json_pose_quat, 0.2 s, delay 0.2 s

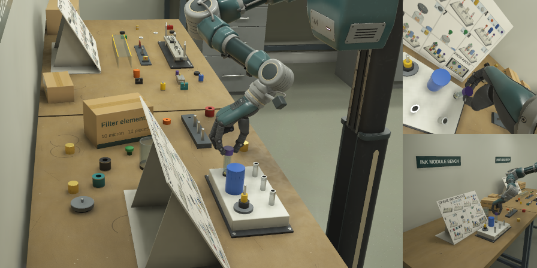R 391 128 116, 2 -4 -100, 99 -11 3, 19, tips 15 30 124, 24 64 125, 6 64 125, -10 43 56, -22 42 51. Base. Camera 891 1407 803, -28 -86 -43, -95 29 5
{"arm": {"position": [0.391, 0.128, 0.116], "rotation": [0.022, 0.744, 0.668, -0.005], "gripper": 0.019, "thumb": [0.015, 0.030, 0.124], "index": [0.024, 0.064, 0.125], "middle": [0.006, 0.064, 0.125], "ring": [-0.010, 0.043, 0.056], "little": [-0.022, 0.042, 0.051]}, "base": [0.000, 0.000, 0.000]}

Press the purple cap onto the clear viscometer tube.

{"arm": {"position": [0.391, 0.129, 0.108], "gripper": 0.004, "thumb": [0.016, 0.044, 0.120], "index": [0.023, 0.057, 0.123], "middle": [0.006, 0.058, 0.122]}}
